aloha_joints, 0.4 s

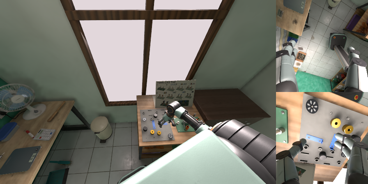R joints -16 38 103 40 -83 -78, 344 -396 106, 1 6 -100, 8 100 6, 74, tips 0 -50 146, 12 42 147, -12 41 147. L joints 25 82 114 -87 115 -63, 388 452 521, 1 -1 -100, 0 -100 1, 126, tips 0 75 145, 12 -74 147, -12 -74 147. Torso joints 899. Base. Head -26 46. Camera 125 -35 862, 63 -30 -72, -43 -90 0
[0.429, 1.424, 1.993, -1.517, 2.003, -1.104, 1.00, 0.000, 0.075, 0.145, 0.012, -0.074, 0.147, -0.012, -0.074, 0.147, -0.275, 0.660, 1.789, 0.696, -1.456, -1.367, 0.59, 0.000, -0.050, 0.146, 0.012, 0.042, 0.147, -0.012, 0.041, 0.147, 0.899, 0.000, 0.000, 0.000, -0.449, 0.801]

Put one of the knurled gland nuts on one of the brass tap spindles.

[0.430, 1.422, 1.994, -1.517, 2.005, -1.103, 1.00, 0.000, 0.075, 0.145, 0.012, -0.074, 0.147, -0.012, -0.074, 0.147, -0.227, 0.314, 1.774, 0.399, -1.521, -1.468, 0.41, 0.000, -0.036, 0.146, 0.012, 0.030, 0.147, -0.012, 0.030, 0.147, 0.899, 0.000, 0.000, 0.000, -0.448, 0.801]
